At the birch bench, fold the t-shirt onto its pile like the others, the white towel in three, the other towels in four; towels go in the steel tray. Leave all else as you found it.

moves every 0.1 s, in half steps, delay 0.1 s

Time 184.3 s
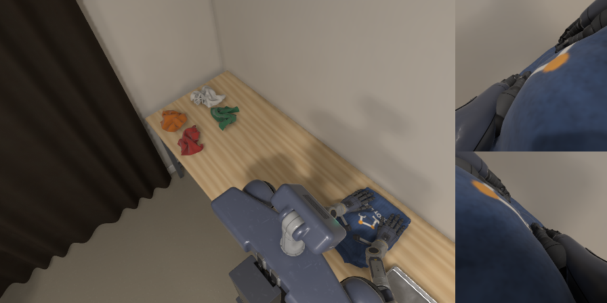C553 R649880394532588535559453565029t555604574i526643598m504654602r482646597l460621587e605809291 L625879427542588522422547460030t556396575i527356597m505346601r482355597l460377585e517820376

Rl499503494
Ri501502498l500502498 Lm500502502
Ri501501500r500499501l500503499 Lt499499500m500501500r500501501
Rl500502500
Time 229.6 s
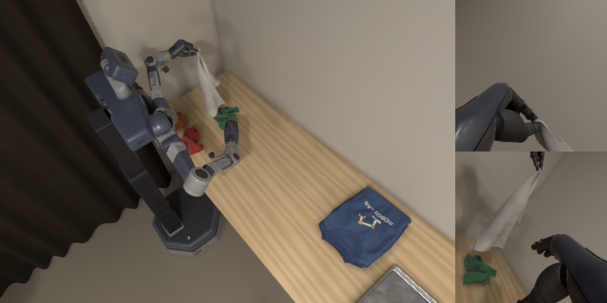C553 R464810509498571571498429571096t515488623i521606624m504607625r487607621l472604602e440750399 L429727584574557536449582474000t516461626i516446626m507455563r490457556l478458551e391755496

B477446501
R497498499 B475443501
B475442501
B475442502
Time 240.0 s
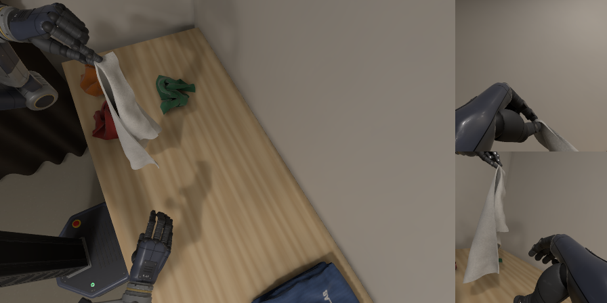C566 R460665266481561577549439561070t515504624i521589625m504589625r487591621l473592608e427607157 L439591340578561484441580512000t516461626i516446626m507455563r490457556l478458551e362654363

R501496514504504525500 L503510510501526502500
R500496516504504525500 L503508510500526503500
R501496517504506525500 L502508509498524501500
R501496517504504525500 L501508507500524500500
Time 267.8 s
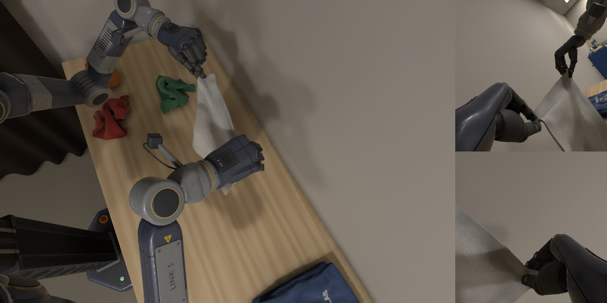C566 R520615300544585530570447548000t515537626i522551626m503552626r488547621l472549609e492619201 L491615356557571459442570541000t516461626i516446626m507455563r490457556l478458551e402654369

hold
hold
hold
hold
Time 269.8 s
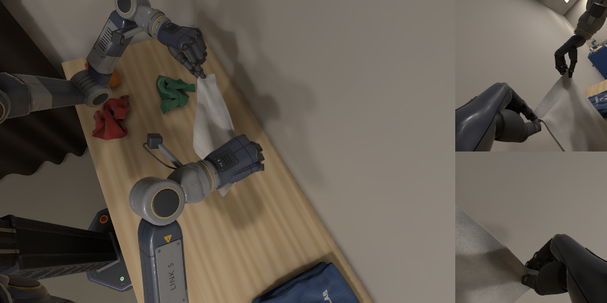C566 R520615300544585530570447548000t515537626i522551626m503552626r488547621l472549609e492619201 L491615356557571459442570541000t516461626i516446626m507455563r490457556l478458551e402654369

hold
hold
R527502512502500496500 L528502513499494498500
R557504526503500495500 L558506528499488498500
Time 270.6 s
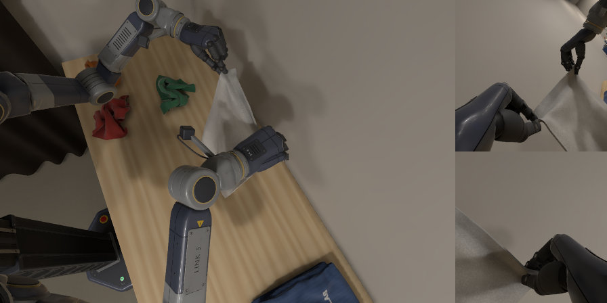C566 R538617309547582533567442546000t515537626i522551626m503552626r488547621l472549609e494621206 L510618366564569466439572533000t516461626i516446626m507455563r490457556l478458551e409650368

R568504530504500492500e507506531 L565508533500484497500
R568504530505500491500e506504533 L566508532500484497500
R564506528507502492500e505504529 L562510530499482496500
R554508523505502493500e504508530 L554512526499484496500
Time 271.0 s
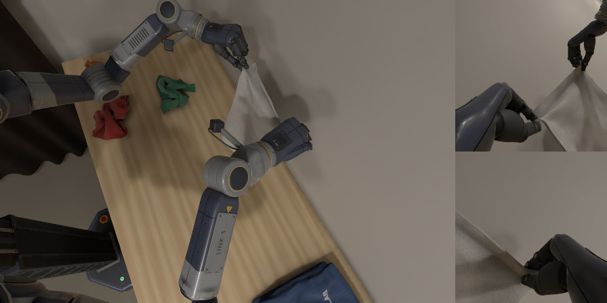C566 R553618316551578535565438544000t515537626i522551626m503552626r488547621l472549609e495622212 L524620373568568473437574525000t516461626i516446626m507455563r490457556l478458551e415646367

R535512515502500496500e502508522 L535518518500488497500
R515518506 L515522509
R492522493500500500500 L493528498501496502500
R476524486 L477528490503498503500
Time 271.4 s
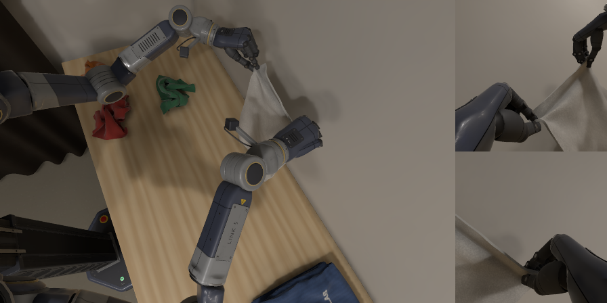C566 R557623318552577536564437544000t515537626i522551626m503552626r488547621l472549609e495624214 L529626375570568476436574521000t516461626i516446626m507455563r490457556l478458551e416646366

R464524480498500501500 L465528485
R456524477497500503500 L458526480500500503500
R452524475e488518476 L454526478501500504500
R449526474498500504500 L451524478501500504500
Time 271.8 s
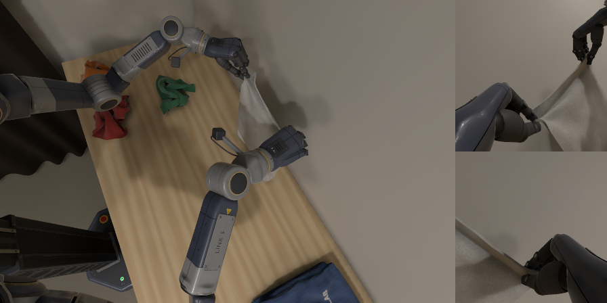C566 R548628313551578535565438545000t515537626i522551626m503552626r488547621l472549609e492630209 L521632371568569477434572522000t516461626i516446626m507455563r490457556l478458551e410654363

R449526474497500505500 L450526476501502504500
R448528473497500505500 L450528476502502506500
R448530473497500505500 L448530477503504507500
R449530474495500507500e485518478 L447530476503506507500
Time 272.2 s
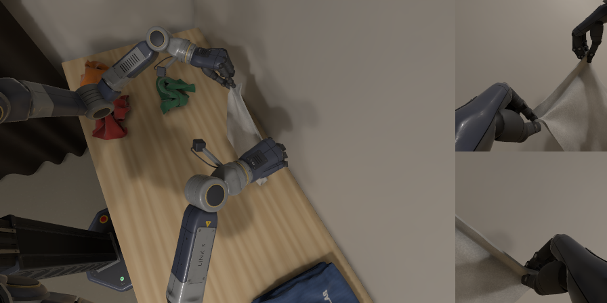C566 R537635308548581533567441546000t515537626i522551626m503552626r488547621l472549609e488636204 L511638366565572478432569524000t516461626i516446626m507455563r490457556l478458551e402662359

R449530474495500507500e485514478 L447530476503504507500
R448532473495500507500e482516478 L447530476503504507500
R446532474495500507500 L447530476503506507500
R446532474495500507500 L449530474502506509500
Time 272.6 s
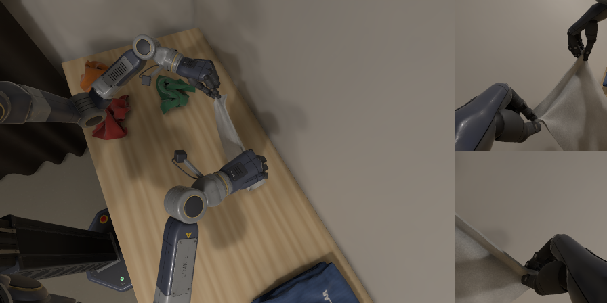C566 R526642302545584531569446548000t515537626i522551626m503552626r488547621l472549609e484640199 L500645361561576477429565528000t516461626i516446626m507455563r490457556l478458551e395668355

R448530473495500507500 L448530477502504509500e466518483
R448532473495500507500 L448530477503504507500
R447534476495500507500e479516483 L447532476503506507500
R450534476495500507500 L450534476503506507500
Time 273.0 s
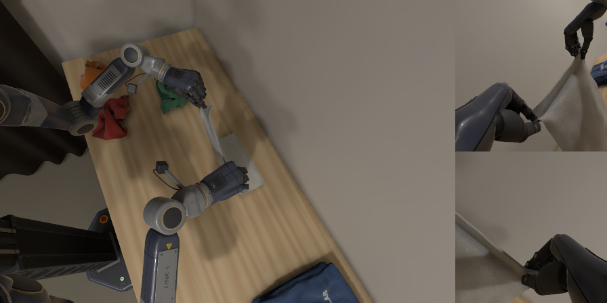C566 R514649297540587528572451549000t515537626i522551626m503552626r488547621l472549609e478645195 L489652355556579477427561531000t516461626i516446626m507455563r490457556l478458551e387673349

R452536475493500508500 L451536478505506509500
R453540476492500509500 L453540476506508511500
R454542478492500509500 L454542478506508511500
R454542478493500511500e476512483 L455542479506508511500
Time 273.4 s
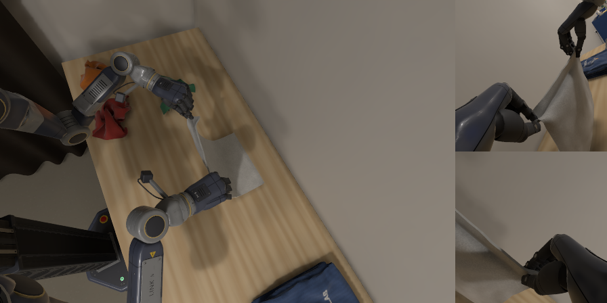C566 R504658291535591524575458551000t515537626i522551626m503551626r488547621l472549609e472650191 L479661350550584477425555536000t516461626i516446626m507455563r490457556l478458551e382676341

R457542478495500509500e478508482 L455542479506508511500
R457544478495500509500 L454542478504508512500
R454544478492500509500 L454544478504508512500
R454542478492500509500 L455542479506508511500
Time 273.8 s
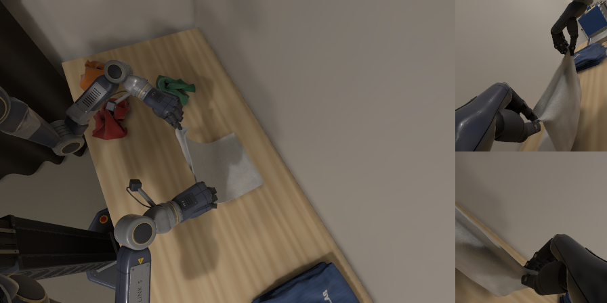C566 R494668287529594520577465553000t515537626i522551626m503551626r488547621l472549609e467652187 L470671345542588477423548542000t516461626i516446626m507455563r490457556l478458551e377679333

R457542478493500511500 L457542481506508511500
R460544478495500509500 L457542481506508511500
R461544480493500508500 L458542483506506511500
R462542482493500508500 L461542483508506509500
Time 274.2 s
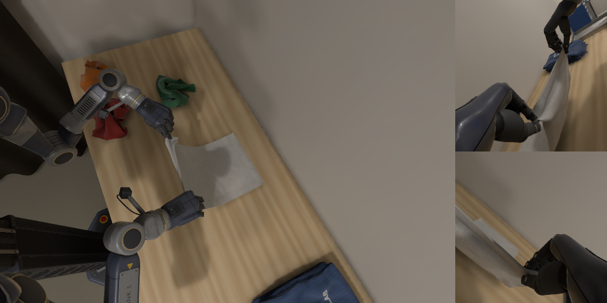C566 R485678282523596515579473554000t515537626i522551626m503551626r488547621l472549609e461654183 L461680341534592479422540548000t515461626i516446626m507455563r490457556l478458551e374680324

R465540482493500508500 L463542483506506508500
R466540483493500508500 L463542483505506509500
R466540483493500508500 L463540483505506509500
R466540483495500509500 L465540485506504508500
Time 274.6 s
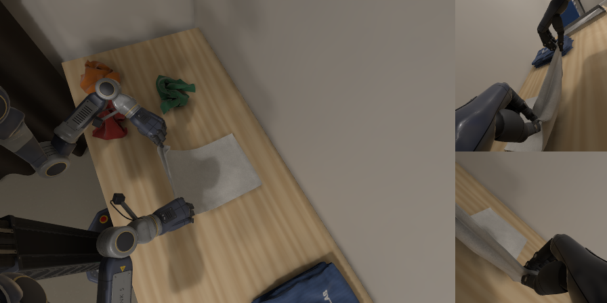C566 R478687279517598511581480555000t515537626i522551626m503551626r488547621l472549609e458654180 L453689337528594481422534552000t515461626i516446626m507455563r490457556l478458551e371680314

R467542481493500508500 L465540485508504509500
R469538481495500507500 L466538486506506508500
R481524489497500505500 L478524492504504505500
hold
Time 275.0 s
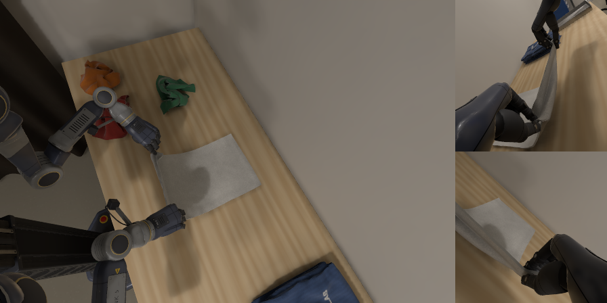C566 R472694275512599509582485556000t515537626i522551626m503551626r488547621l472549609e456653178 L447697334523596484422528556000t515461626i516446626m507455563r490457556l478458551e369679306

hold
hold
hold
hold
hold
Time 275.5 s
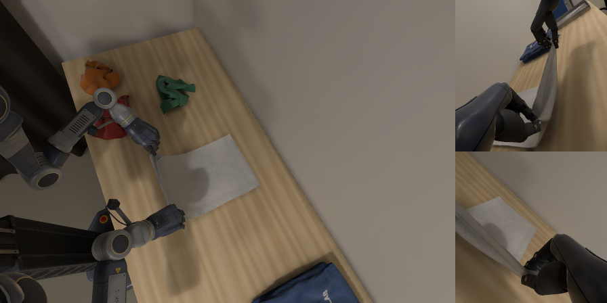C566 R471695275511599508582486556000t515537626i522551626m503551626r488547621l472549609e456653178 L447697334523596484422528556000t515461626i516446626m507455563r490457556l478458551e369679306

hold
hold
R518502506497502503500 L510502510499504498500
R537502517495502504500 L524504517496508495500
R545502521494502505500e521510529 L529504520495508494500
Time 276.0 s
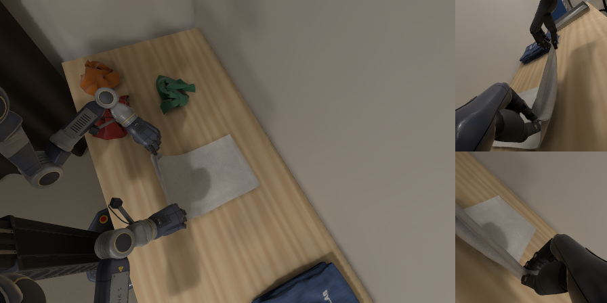C566 R475695277510599507583488555000t515537626i522551626m503551626r488547621l472549609e457655181 L450697335524595482424530558000t515461626i516446626m507455563r490457556l478458551e370680311

R545502521495502507500 L528504519495508494500
R543504522495502507500 L529504517495510494500
R542504520495502507500 L528506516495510494500
R541508519495504507500 L527508517495508494500
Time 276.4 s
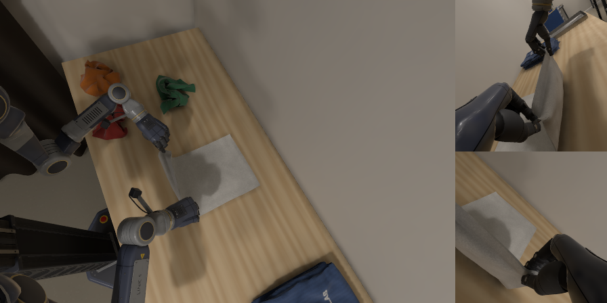C566 R484696282504600502584495554000t515537626i522551626m503551626r488547621l472549609e462657188 L457699339527593476429536561000t516461626i516446626m507455563r490457556l478458551e373680320

R541514519495504507500 L527512517494508492500
R538518518497502505500 L525518516492508491500
R538520518497502505500 L524520517492508491500
R538522518495502507500 L524520517494508492500
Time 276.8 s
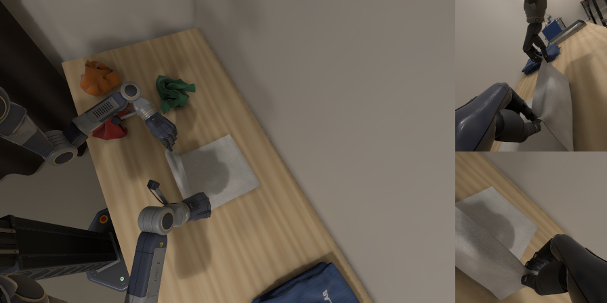C566 R492700286499600499585502552000t515537626i522551626m503551626r488547621l472549609e465658194 L463703342530590469435543563000t516461626i516446626m507455563r490457556l478458551e376679328

R538522518496502508500 L525522516494508492500
R538522518496502508500e527492527 L525522516492508491500
R537524517497502505500e528492529 L524522517492508491500
R535526515497502505500e524494530 L522524515492508493500e521488545
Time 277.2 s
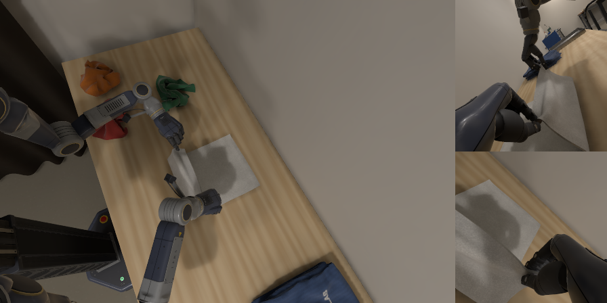C566 R500706290493600495586509551000t515537626i522550626m503551626r488547621l472549609e471657200 L468708345534586463442550564000t516461625i516446626m507455563r490457556l478458551e379678336

R534528517496502508500 L522528515492506493500e522486544
R531530516496502508500 L521530514494506492500
R530532515496502508500 L521532514495508494500
R530532515495502509500 L521532514493508495500
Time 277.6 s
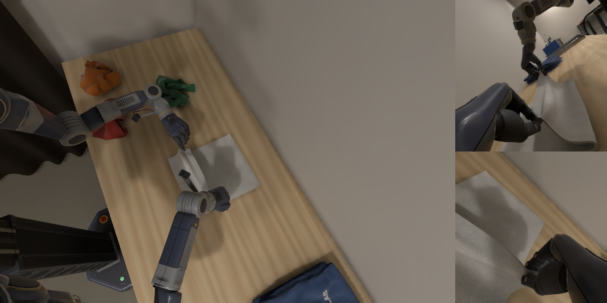C566 R507713293486599491585516549000t515537626i522550626m503551626r488547621l472549609e474656207 L474714348535583456448556564000t516461625i516446626m507455563r490457556l478458551e385675345

R528534513495502509500 L520534512493506495500
R527536514496502508500 L519534511495506494500
R526536513496500508500 L517534512495504494500
R523536510495500509500 L516536510495502497500
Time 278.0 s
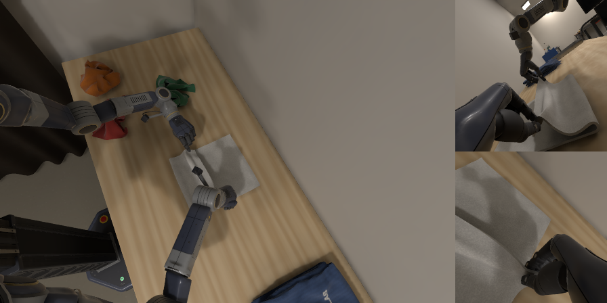C566 R512721296479597487584525548000t515537626i522550626m503551626r488547621l472549609e478655214 L478722351536579450453562563000t516461625i516446626m507455563r490457556l478458551e395669352

R520534509495500509500 L511536507495500497500
R512522506498500507500 L505522503
hold
hold
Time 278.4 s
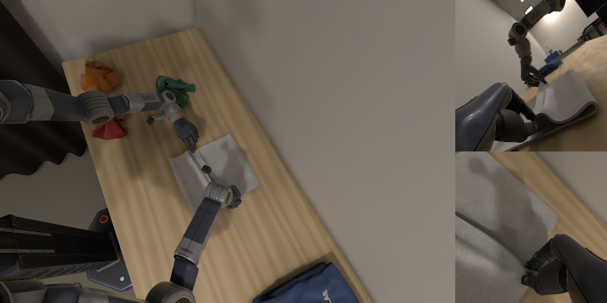C566 R515727297473595485583531547000t515537626i522550626m503551626r488547621l472549609e479655220 L481727352538577448454564562000t516461625i516446626m507455563r490457556l478458551e404663356

hold
hold
hold
R508502504
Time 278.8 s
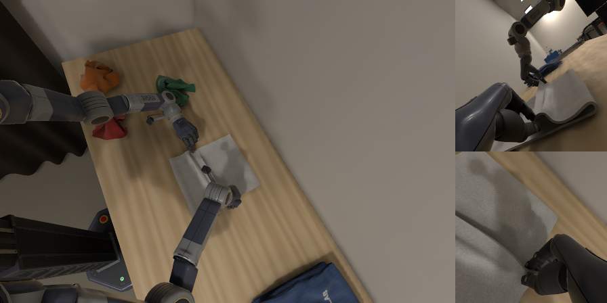C566 R515726297474595485583530547000t515537626i522550626m503551626r488547621l472549609e479655219 L480727352538577448454564562000t516461625i516446626m507455563r490457556l478458551e404663356

R513502507e512488518
R509500505
R503498500500500500500
hold
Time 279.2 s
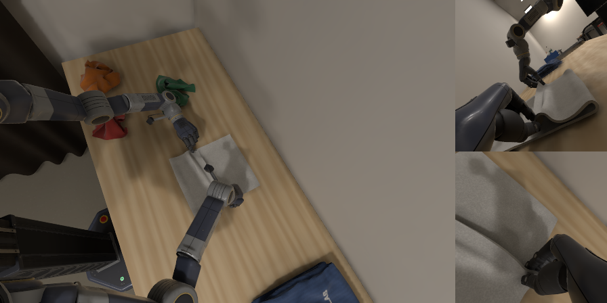C566 R517727299473595485583531547000t515537626i522550626m503551626r488547621l472549609e480653221 L480727352538577448454564562000t516461625i516446626m507455563r490457556l478458551e404663356

hold
hold
R502500499t501513496i499495498m501499499r500503501l500502501 L497496500t500488496i502513496m500500501r500500501l500500501
Rt500500498i499510502m500509500r499511501l498512502 L497496503t500499498i501502498m500501505r500501504l500500503
R502498499t500486499i500520501m500521501r499522502l499523501 L495496504503500500500t499510499i499488500m500502508r500502508l501502506
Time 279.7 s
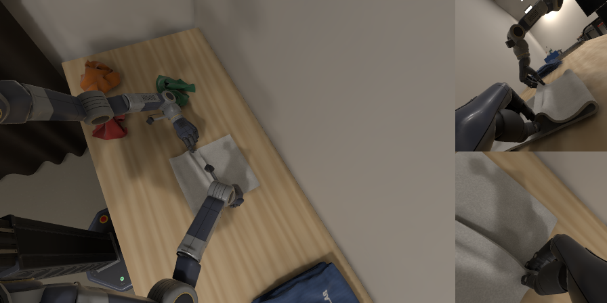C566 R517727299473595485583531547000t515537626i522551626m504553626r487551622l471553610e480653222 L480727352537577448454564562000t516461625i516445627m507455564r490458557l478458552e404663356

R503496500t500483499i500523500m500517500r500521500l501522500 L494496502t499513499i499487499m500500506r500501505l501502507
R503496500t500483499i499519497m501512499l502515499 L494494502t499513499i499487499m500499504
Ri499509498m501507499r501508499l502508499 L497494503501500502500t500507500i499494499m500499503r500500502l500501503
R501498502t500497500m500504500r500505499 L497496503t500502500i500499500
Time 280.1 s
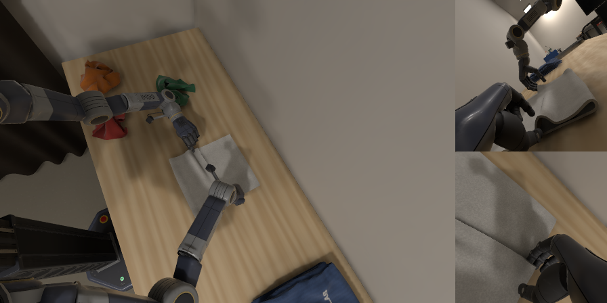C566 R518727299473595485583531547038t515520624i521574625m504572625r487572622l472575610e481653222 L480727353537578450453563563015t515474624i515432625m507455571r490459563l479461559e403664356

R501496502 L495496504503500500500r500500502
R504492502502502499500 L493492508504500502500m500500501r500500502
R506488501502502496500 L493490511504498502500
R507486502504500492500 L491488515504498502500m500501501
